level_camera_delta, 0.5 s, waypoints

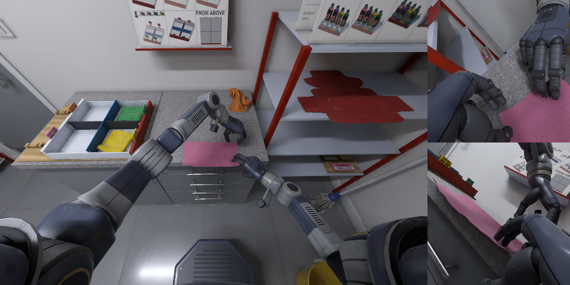R 116 648 362, -46 73 51, -49 -68 54, 60, tips 15 10 124, 23 85 125, 6 85 126, -10 40 66, -22 39 60. L 94 586 466, 1 100 -1, -100 1 7, 31, tips 15 -24 125, 24 -70 125, 7 -70 125, -10 -40 66, -21 -39 59. Base. Head 0 52. Camera 636, 0 79 61, 100 0 0

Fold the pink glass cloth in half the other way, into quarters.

R500502493500500500497t500500500i501498500m501497499r500500499l500500500 L500500500500500500499t500500500i500500500m500500500r500500500l500500500 B500500500
